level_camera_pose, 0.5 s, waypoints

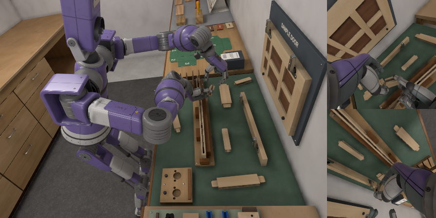R 90 687 823, 95 22 21, -28 92 29, 12, tips 20 27 124, 15 62 125, 6 46 62, -10 43 55. L 119 631 843, -26 96 10, -93 -28 22, 43, tips 15 -18 124, 24 -76 125, 7 -76 125, -10 -41 66. Base. Camera 908, -13 67 73, 98 19 0
R522672456595522521472592529012t500500500i500500500m500500500r500500500 L530658461474596510407472522043t500500500i500500500m500500500r500500500 B500500500

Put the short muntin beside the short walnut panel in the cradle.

R522672456595523521472591529000t499513497i502489496 L529660460471595514408468523034t500494500i500504500m499505500
